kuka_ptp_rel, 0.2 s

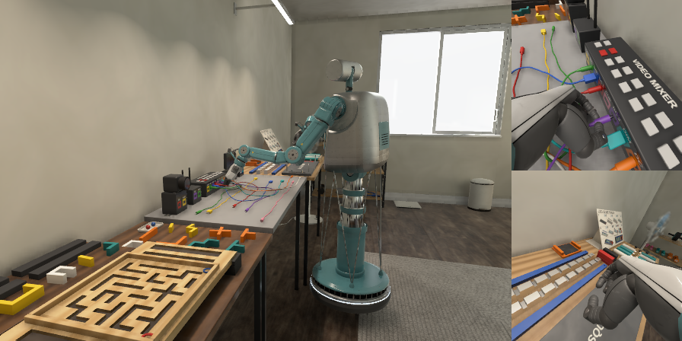R joints 32 24 -24 116 2 -98 82, 541 -235 188, 33 27 -90, 64 -77 0, 9, tips 18 30 106, 18 64 108, 6 43 74. L joints 29 21 6 72 -2 -74 118, 565 486 30, 64 -15 -75, 32 -84 44, 0, tips 18 -35 106, 19 -56 109, 7 -45 62. Torso joints 349. Base. Camera -670 1859 436, 59 -79 -18, -80 -59 0

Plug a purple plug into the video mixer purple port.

R: PTP_REL {A1 0.06, A2 -0.04, A3 -0.04, A4 -0.10, A5 -0.03, A6 0.02, A7 0.00}
L: PTP_REL {A1 0.71, A2 -0.01, A3 -0.12, A4 -1.19, A5 -0.08, A6 0.52, A7 -0.10}
L: GRIP(0.0)
L: SET_thumb({thumb_x -0.5, thumb_y -1.6, thumb_z -0.8})
L: SET_index({index_x -0.1, index_y 1.3, index_z -0.8})
